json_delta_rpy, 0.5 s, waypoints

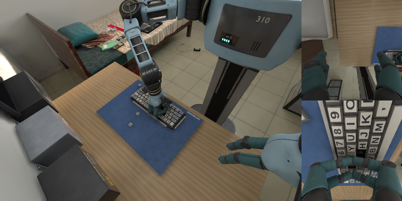R 409 -144 30, 1 24 -97, -100 1 0, 0, tips 19 -5 106, 19 6 106, -19 5 109, -19 -6 109. L 522 213 296, 0 0 -100, 0 -100 0, 112, tips 19 66 131, 19 -66 131, -19 -66 131, -19 66 131. Base. Camera 682 110 606, -40 -47 -79, -68 73 -9

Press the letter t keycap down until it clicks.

{"right": {"position": {"x": 15.8, "y": -6.1, "z": 17.8}, "rotation": {"roll": 1.3, "pitch": 0.5, "yaw": 0.5}, "grip": 0.09, "thumb": {"thumb_x": 0.0, "thumb_y": -9.7, "thumb_z": 2.7}, "index": {"index_x": 0.0, "index_y": 8.4, "index_z": 2.8}, "middle": {"middle_x": 0.0, "middle_y": 9.2, "middle_z": 0.0}, "ring": {"ring_x": 0.0, "ring_y": -9.2, "ring_z": 0.0}}, "left": {"position": {"x": 2.2, "y": -1.4, "z": -0.4}, "rotation": {"roll": 0.0, "pitch": 0.1, "yaw": 0.0}}, "base": {"forward": 0.0, "left": -0.1, "turn_left": 0.0}}
